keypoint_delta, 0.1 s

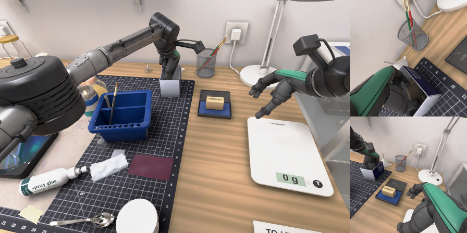R 203 311 358, -49 87 9, 18 0 98, 70, tips 15 4 124, 24 89 125, 7 89 125, -10 40 66, -21 39 59. L -41 361 578, -25 97 -5, -29 -13 -95, 21, tips 17 -22 124, 15 -71 125, 6 -44 67, -10 -42 59, -21 -41 54. Camera 414, -3 70 71, 100 5 0

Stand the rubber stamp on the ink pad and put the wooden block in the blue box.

R500500500499500496501500504t500500500i500500500m500500500r500500499l500500500 L500510499505501515496497486t500495499i501505499m500500500r500500500l500500500
